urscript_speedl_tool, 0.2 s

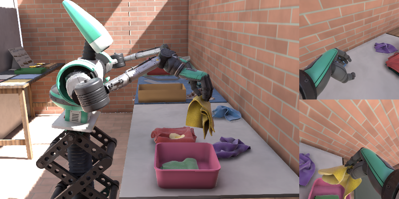R 212 299 1106, 33 94 -11, 89 -34 -30, 0, tips 6 34 123, 21 46 124, 3 52 128, -13 49 123, -28 49 110. L 196 338 1735, 1 87 -49, -97 13 20, 40, tips 15 -19 124, 21 -74 126, 4 -74 125, -12 -75 122, -28 -77 109. Base. Camera 600, -1 27 96, 100 2 0

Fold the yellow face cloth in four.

speedl(in_tool([0.080, 0.033, -0.055, -0.01, -0.11, 0.30]), a=5) # right
rq_move(255) # right
set_thumb([0.000, 0.000, 0.000]) # right
set_index([0.000, 0.000, 0.000]) # right
set_middle([0.000, 0.000, 0.000]) # right
set_ring([0.000, 0.000, 0.000]) # right
set_little([0.000, 0.000, 0.000]) # right
speedl(in_tool([0.155, -0.033, 0.023, 0.19, 0.43, -0.34]), a=5) # left
rq_move(149) # left
set_thumb([0.000, 0.000, 0.000]) # left
set_index([0.000, 0.000, 0.000]) # left
set_middle([0.000, 0.000, 0.000]) # left
set_ring([0.000, 0.000, 0.000]) # left
set_little([0.000, 0.000, 0.000]) # left
set_base([0.000, 0.000, 0.00])
